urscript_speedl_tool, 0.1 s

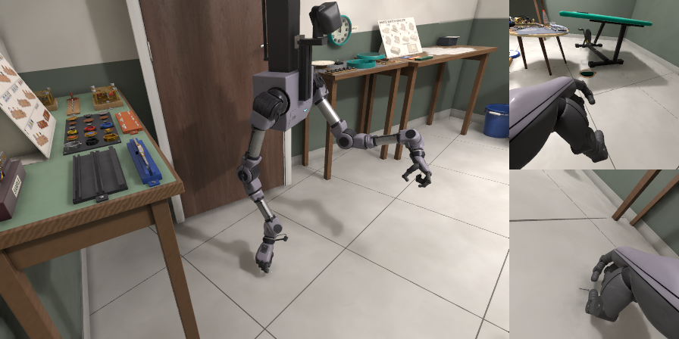R -4 1177 1122, 0 100 -3, -44 -2 -90, 6, tips 15 32 108, 22 61 110, 5 44 74, -11 40 66, -27 38 59. L 687 754 1191, -55 77 -32, -58 -7 81, 32, tips 15 -14 109, 24 -79 111, 5 -43 74, -11 -40 66, -27 -38 59. Base. Camera 1197, -3 47 88, 100 6 0

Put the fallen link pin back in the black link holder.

speedl(in_tool([0.007, 0.003, 0.051, 0.00, 0.00, 0.00]), a=5) # right
rq_move(240) # right
set_thumb([0.000, 0.000, 0.000]) # right
set_index([0.000, 0.000, 0.000]) # right
set_middle([0.000, 0.000, 0.000]) # right
set_ring([0.000, 0.000, 0.000]) # right
set_little([0.000, 0.000, 0.000]) # right
speedl(in_tool([0.000, 0.000, 0.000, 0.00, 0.00, 0.00]), a=5) # left
rq_move(169) # left
set_thumb([0.000, 0.000, 0.000]) # left
set_index([0.000, 0.000, 0.000]) # left
set_middle([0.000, 0.000, 0.000]) # left
set_ring([0.000, 0.000, 0.000]) # left
set_little([0.000, 0.000, 0.000]) # left
set_base([0.000, 0.000, 0.00])
